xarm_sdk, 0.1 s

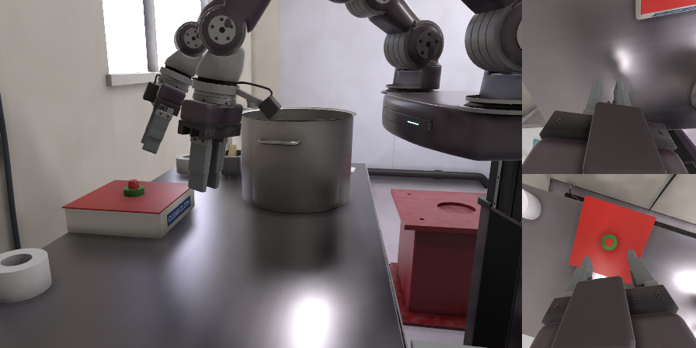R 650 -44 160, 41 10 -91, 25 -97 0, 66. L 521 184 139, 16 -1 -99, -52 -85 -8, 22. Base. Camera 459 823 315, -4 -97 -25, -100 4 -1
right.set_servo_cartesian([649.5, -44.0, 159.6, 179.8, -24.8, 14.6])
right.set_gripper_position(595)
left.set_servo_cartesian([520.7, 183.6, 139.1, -175.6, -8.0, -32.4])
left.set_gripper_position(199)
base.move(0.0, 0.0, 0.0)

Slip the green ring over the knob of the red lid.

right.set_servo_cartesian([647.5, -44.7, 166.3, 179.8, -24.4, 14.6])
left.set_servo_cartesian([521.3, 183.6, 138.9, -175.6, -8.0, -32.4])
base.move(0.1, 0.1, 0.0)
